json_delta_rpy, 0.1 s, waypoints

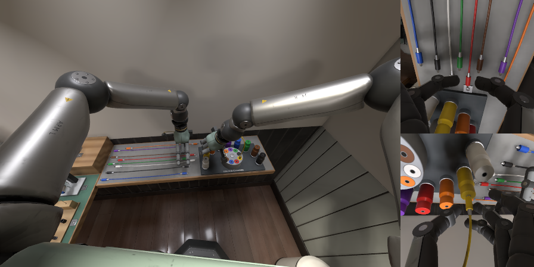R 558 -2 979, 36 31 -88, -48 87 11, 18, tips 0 -19 146, 23 41 147, 0 17 151, -23 1 138. L 579 134 911, -10 -2 -99, 98 17 -10, 21, tips 0 20 129, 23 -102 129, 0 -19 131, -23 -103 129. Base. Camera 137 7 1513, 69 6 -72, 8 -100 0

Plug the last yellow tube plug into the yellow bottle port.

{"right": {"position": {"x": -0.5, "y": 0.3, "z": 0.4}, "rotation": {"roll": -0.3, "pitch": -0.2, "yaw": -0.2}, "grip": 0.10, "thumb": {"thumb_x": 0.0, "thumb_y": 5.0, "thumb_z": -1.3}, "index": {"index_x": 0.0, "index_y": -0.2, "index_z": 0.0}, "middle": {"middle_x": 0.0, "middle_y": 0.0, "middle_z": -0.5}, "ring": {"ring_x": 0.0, "ring_y": -6.6, "ring_z": -2.6}}, "left": {"position": {"x": -0.5, "y": 0.2, "z": 0.3}, "rotation": {"roll": -0.3, "pitch": 0.0, "yaw": 0.5}, "grip": 0.16, "thumb": {"thumb_x": 0.0, "thumb_y": 0.5, "thumb_z": -0.2}, "index": {"index_x": 0.0, "index_y": 0.6, "index_z": 0.2}, "middle": {"middle_x": 0.0, "middle_y": -0.2, "middle_z": 0.2}, "ring": {"ring_x": 0.0, "ring_y": -1.1, "ring_z": -1.0}}, "base": {"forward": -0.4, "left": 0.7, "turn_left": 0.0}}
